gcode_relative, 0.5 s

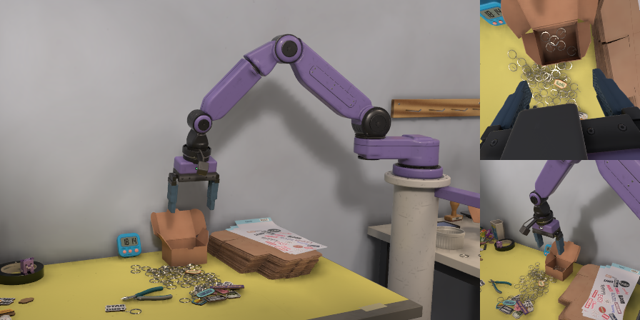R 557 -185 160, 0 -21 -98, -100 3 -1, 92. Camera 1120 1184 497, -45 -88 -15, -89 45 2

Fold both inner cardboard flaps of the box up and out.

G91 G1 X0.4 Y17.8 Z14.9
